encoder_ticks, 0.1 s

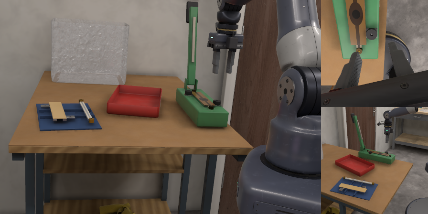R joints 56 34 75 0 71 167, 329 -409 182, -1 0 -100, -69 -73 1, 45. Torso joints 471. Base. Camera 93 932 402, 30 -92 -26, -94 -33 8
2690,2440,2896,2044,2855,3948,45,471,0,0,2048

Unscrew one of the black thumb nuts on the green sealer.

2685,2472,2932,2043,2787,3951,36,471,0,0,2048
